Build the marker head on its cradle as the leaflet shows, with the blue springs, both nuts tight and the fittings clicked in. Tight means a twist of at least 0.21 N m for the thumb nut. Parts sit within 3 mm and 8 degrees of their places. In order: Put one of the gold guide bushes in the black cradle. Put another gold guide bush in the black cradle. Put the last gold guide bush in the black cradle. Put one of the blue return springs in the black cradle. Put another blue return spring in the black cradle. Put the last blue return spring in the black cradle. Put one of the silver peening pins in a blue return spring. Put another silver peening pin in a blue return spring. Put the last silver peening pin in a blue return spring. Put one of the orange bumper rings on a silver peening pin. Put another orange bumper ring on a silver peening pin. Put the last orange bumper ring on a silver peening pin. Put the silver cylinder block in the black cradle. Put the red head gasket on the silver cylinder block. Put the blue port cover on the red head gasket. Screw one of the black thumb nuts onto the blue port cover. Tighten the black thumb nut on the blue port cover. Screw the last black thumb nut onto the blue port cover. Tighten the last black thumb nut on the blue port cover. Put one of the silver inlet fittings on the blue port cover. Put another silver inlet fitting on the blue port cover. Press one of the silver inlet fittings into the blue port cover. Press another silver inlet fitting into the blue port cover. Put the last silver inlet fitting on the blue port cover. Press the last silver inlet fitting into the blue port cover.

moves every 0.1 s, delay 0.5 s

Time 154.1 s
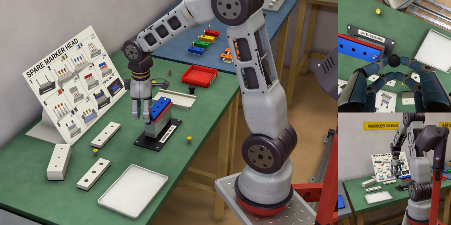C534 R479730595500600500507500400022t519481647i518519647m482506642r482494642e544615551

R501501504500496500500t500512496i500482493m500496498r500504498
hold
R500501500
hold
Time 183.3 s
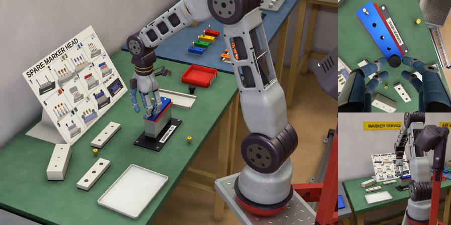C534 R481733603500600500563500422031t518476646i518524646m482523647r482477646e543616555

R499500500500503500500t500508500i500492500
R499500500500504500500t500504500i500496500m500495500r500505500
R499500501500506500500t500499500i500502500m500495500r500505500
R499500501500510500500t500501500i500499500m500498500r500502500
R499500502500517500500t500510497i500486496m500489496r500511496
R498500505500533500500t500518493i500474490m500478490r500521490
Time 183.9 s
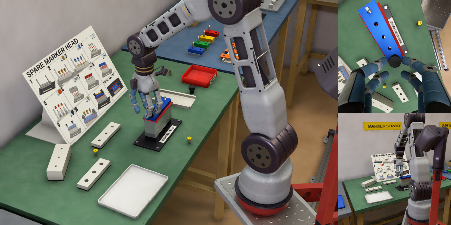C534 R481733603500600500562500421025t518480646i518521646m482520647r482480647e543616555

R498501508500550500500t500524489i500467484m500472485r500528485
R499501509500559500500m500481489r500519489
R501500509500560500500t500524489i500467483m500481489r500519489
R502500508501560500500i500467484r500519490
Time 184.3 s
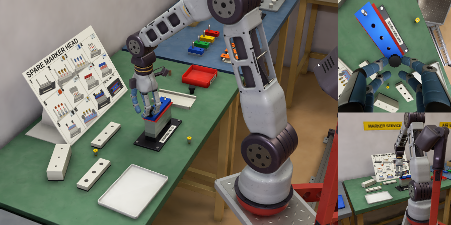C534 R481733603500600500550500413024t518481647i518521647m482514646r482486646e542617555

R504500508501561499500
R506500506500561500500
R507500505500561500500
R508500503501561500500
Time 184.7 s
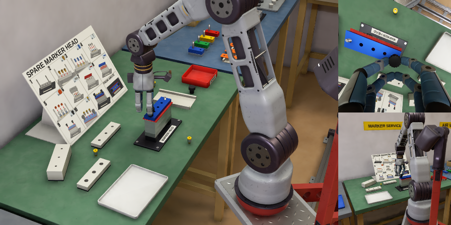C534 R480733607500600500475500403021t518482646i518519646m482505642r482495642e541617557

R508500501501560499500t500523490i500468485m500482490r500518490
R508500499501560500500
R508500498500561500500
R507500496500561500500i500470486r500517491
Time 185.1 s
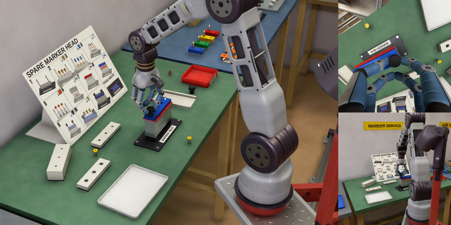C534 R483733610500600500410500456021t518482646i518519646m482505642r482495642e542617558

R506500494500559500500m500483491
R504500494501551500500
R502500494501543500500
R501501495500538500500t501522490i500471486m500484491r500516491
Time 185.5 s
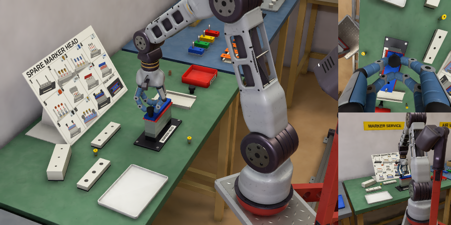C534 R487733610500600500408500540021t518482647i518519646m482505642r482495642e544617557

R500501495500537500500i500471487
R500500495500537500500r500515492
R499500494501537500500
R498501494501537500500
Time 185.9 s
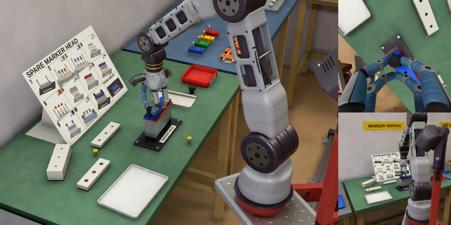C534 R489733607500600500459500591021t518482647i518519646m482505642r482495642e546616555

R497501495500537500500
R497501495500537500500
R496501496500535499500
R497501497500527499500
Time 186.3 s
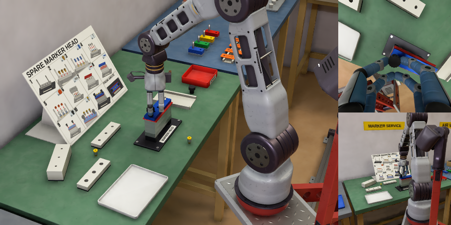C534 R489733605500600500510500599021t518482647i518519646m482505642r482495642e547615554

R498501498500518500500
R499501498500514500500
R499501498500513500500
R498501498500513500500
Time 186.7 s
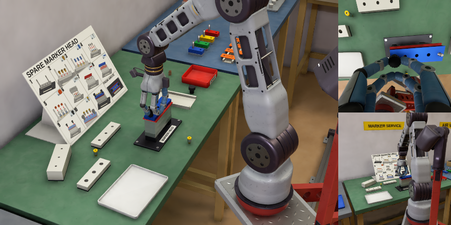C534 R488733603500600500558500582021t518482646i518519647m482505642r482495642e547615553

R498501499500513500500
R498501499500513500500
R499500499500513500500i499471487
R499500499500513500500i499470487
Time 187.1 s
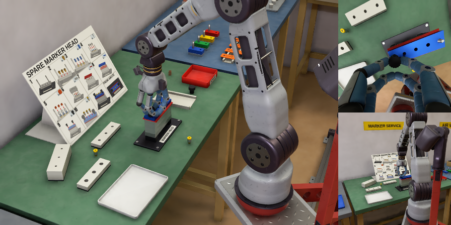C534 R487733602500600500575500567021t518482646i518519646m482505642r482495642e547615553

R498501499500513500500i499471487
R500500500500496500500i498471487
Ri498471487
R501500501i498470486
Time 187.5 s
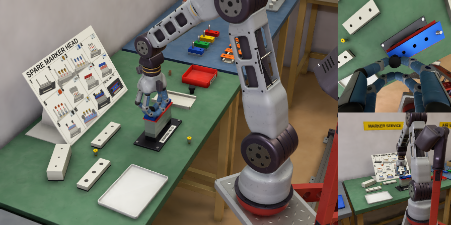C534 R487733602500600500585500552021t517482646i518519647m482505642r482495642e546615553

Rt501521491i498470486
Ri498470486
R499500500500501500500t501511496i499484494m500492496r500508496
R499500500500503500500t500500499i500499500m500499500r500501500
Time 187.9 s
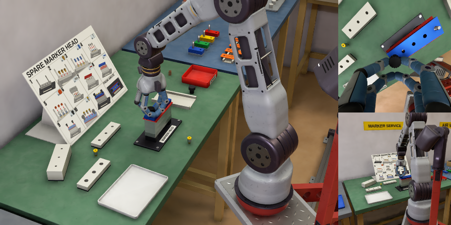C534 R487733602500600500585500552021t518483646i518519647m482505642r482495642e546615553

Rt500499500i500501500m500501500r500499500
R500500500500499500500
R501500500500497500500t500499500
R501500500500496500500i500500499m500501500r500499500
R500495500t500495499i500504499m500505500r500495500
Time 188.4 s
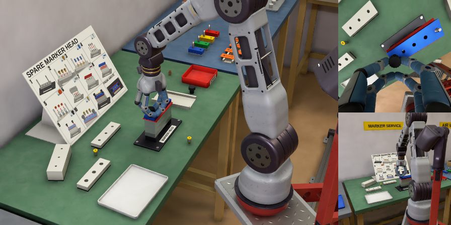C534 R487733602500600500586500551022t518482646i518520647m482506643r482494643e546615553

R500486500500501500500t500493500i500507500m500513502r500487502
R501477504500500500500t501495500i500505500m500514503r500486503
R504474510500496500500t501499500i500501500m500511503r500489503
R510481524500486500500i500498500m500507502r500493502
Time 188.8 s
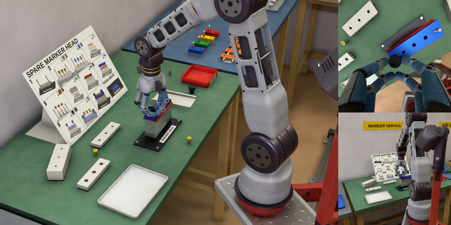C534 R487733602500600500585500553026t518480646i518522647m482507643r482493643e546615553

R518496541499472500500t500501500i500498500
R523510555499462500500
R525516559500459500500
R526518560500459500500m500501500
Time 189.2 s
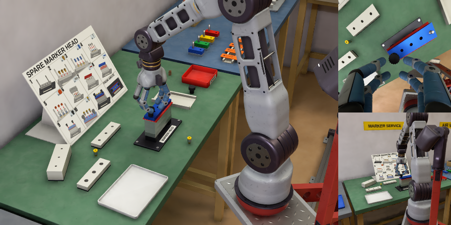C534 R487725604500600500583500555037t518474646i518527646m482521646r482479645e550614551

R526519560500459500500r500499500
R526519560500459501500
R526519560501459501500
R526519560501459500500
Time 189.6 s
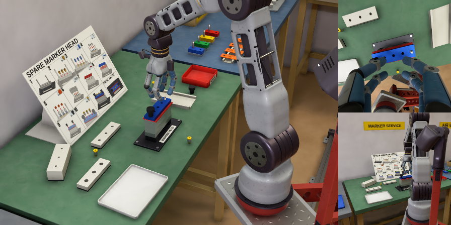C534 R496726624500600500549500587034t518475646i518525646m482524646r482476646e548616560

R526518560501459500500
R526518560501459500500
R526518560501459500500
R525520557500459500500
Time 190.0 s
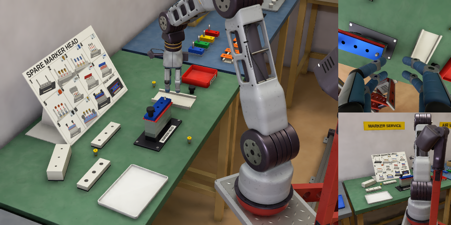C534 R507734648499600499493501600034t518475646i518525646m482525647r482475646e547623577

R523521554500460500500
R518522541501469500500
R510522523501484500500
R504518509
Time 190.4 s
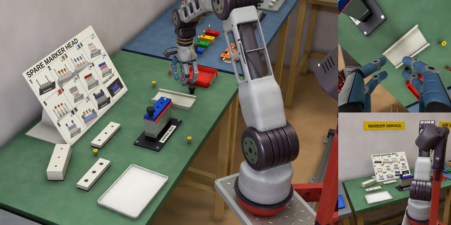C534 R519742673500600499439500579034t518475646i518525646m482525647r482475646e548634595

R500512503
R500505501
R500502500
hold
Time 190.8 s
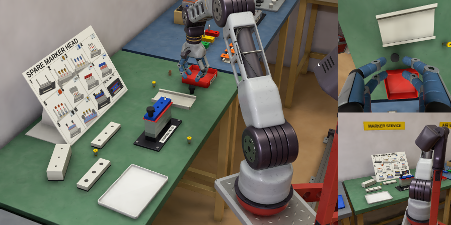C534 R527750690500600499412500547034t518475646i518525646m482525647r482475646e549646609

hold
R500507500
R500515499
R499519499
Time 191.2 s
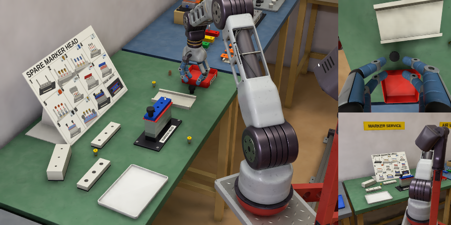C534 R527754691500600500412500547034t518475646i518525646m482525647r482475646e549648610

R499515500501499501500
R500509500
R501503500500500500500
R500500500
hold
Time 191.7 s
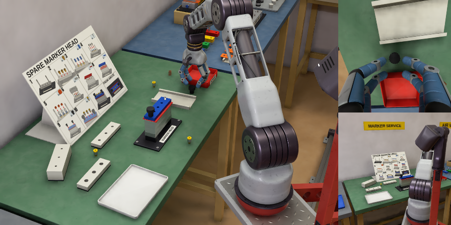C534 R527759691500600500412500547034t518475646i518525646m482525647r482475646e549649612

Rt500501500i500499500m500498500r500501500
Rt500504500i500495500m500495500r500504500
Rt500507500
Rt500504500i500495500m500495500r500504500
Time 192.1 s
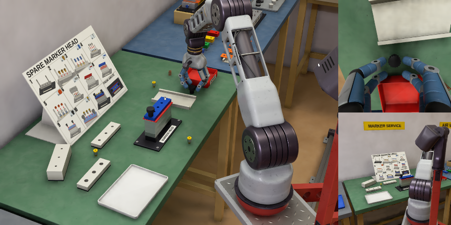C534 R527761691500600500411500546034t518475646i518525646m482525647r482475646e549650612

Rt500504500i500495500m500495500r500504500
Rt500499500i500501500r500504500
Rt499500500i500499500m500499500r500501500
Rt500505498i500491497m500494497r500506498
Rt500511496i500483494m500487494r500513495
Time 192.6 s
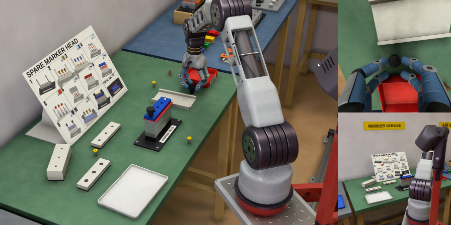C534 R527761691500600500411500546026t518480646i518521647m482520647r482479646e549650612

Rt500515495i500479492m500482493r500517493
R500499499t500514495m500487495
R498493497500497500500t500515495i500480492
R495486492500492500500t500514495
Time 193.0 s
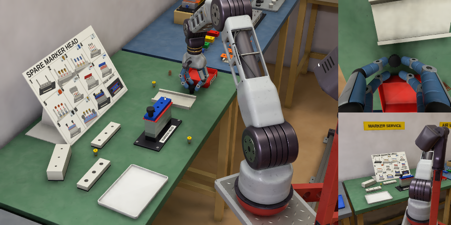C534 R527761691500600500411500546025t518480646i518521647m482516646r482482646e549650612

R490482482500480500500
R485481472500468500500
R481480465500459500500
R479479461500455500500
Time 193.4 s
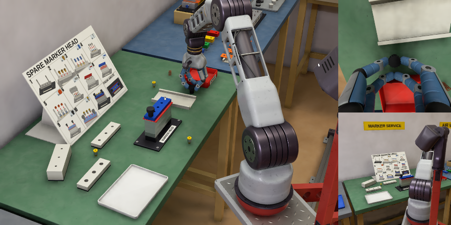C534 R526760691500600500411500545022t518481646i518519646m482505642r482493642e549649612

R478478459499454500500
R477477459499454500500
R477478459499454500500
R478478459499454501500
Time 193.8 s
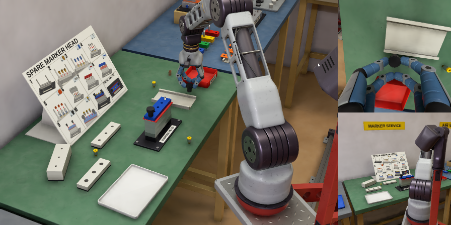C534 R521752680500600501400500506022t518481646i518519646m482505642r482493642e547641603

R478478459499453500500
R478478459499453500500
R477479459499454500500
R478479459499454500500
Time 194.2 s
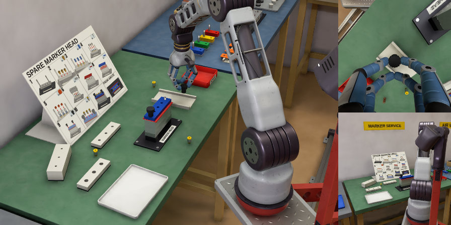C534 R511743663500600501418501443022t518481646i518519646m482505642r482493642e545631590

R479479461499455500500
R481482465499459501500
R486490474499470501500
R492498484500482500500
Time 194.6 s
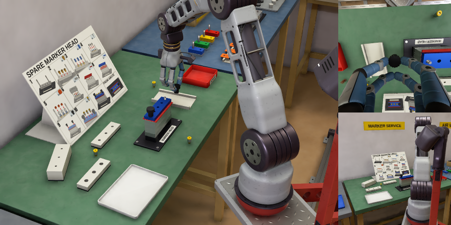C534 R502734646500600500471500404022t518481646i518519646m482505642r482493642e544624576

R496502492500491500500
R498501496499496500500
hold
hold
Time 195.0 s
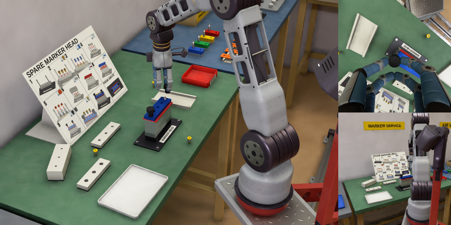C534 R494727632500600500527500404022t518481646i518519646m482505642r482493642e545619566

hold
R500505500
R501509500
R501509500
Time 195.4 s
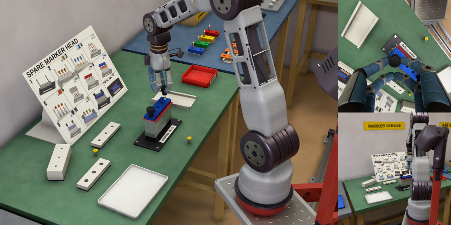C534 R492727630500600500535500406022t518481646i518519646m482505642r482493642e544619565

R500505501501500500500
R500504501
R500503500
R500503500
R500502500
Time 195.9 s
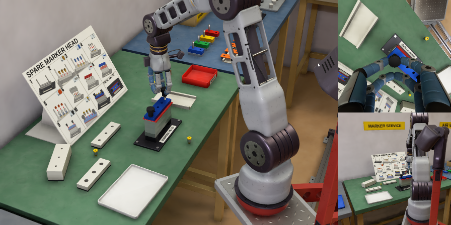C534 R493730630500600500535500406022t518481646i518519646m482505642r482493642e544619566

hold
hold
R498501504500524500500
R498501508500549500500
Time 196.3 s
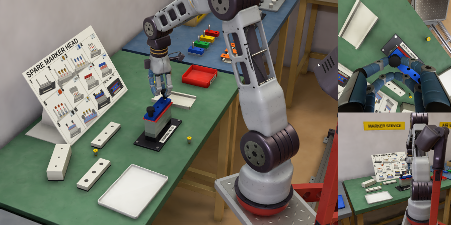C534 R493731630500600500535500406022t518481646i518519646m482505642r482493642e543620567

R499501510500561500500
R501501510500562500500
R503501509500562500500
R505501508500562500500
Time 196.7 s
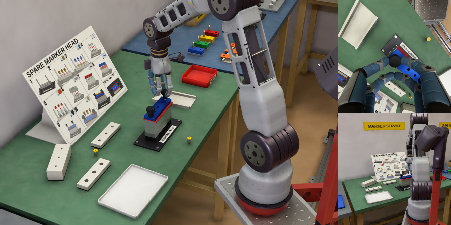C534 R493731630500600500524500403022t518482646i518520646m482505642r482493642e543620567

R506501506501562500500
R507501505501562500500
R508501503501563500500
R508501501500563500500
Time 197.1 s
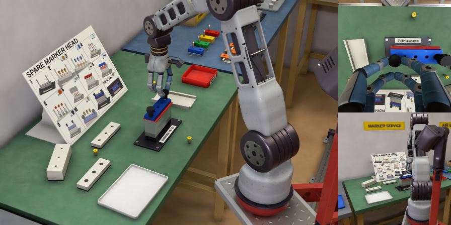C534 R493732634500600500441500419022t518482646i518520646m482505642r482493642e543621569

R508501498500562500500
R508501497500562500500t500515494i501482493
R507501495501563500500
R505501493501563500500
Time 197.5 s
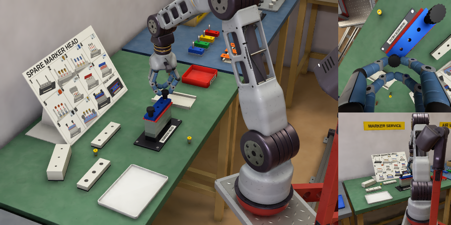C534 R497732636500600500400500494022t518481646i518519646m482505642r482493642e544621570

R503501492501562499500
R502501492500562499500
R499501491500563500500
R497501491501563500500
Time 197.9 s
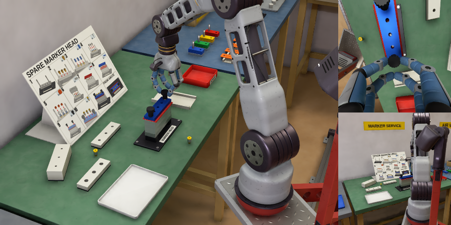C534 R500732635500600500432500573022t518480646i518518646m482505642r482493642e546620568

R495501492501562499500
R494501493500562499500
R492501494500562500500
R491501496501562500500
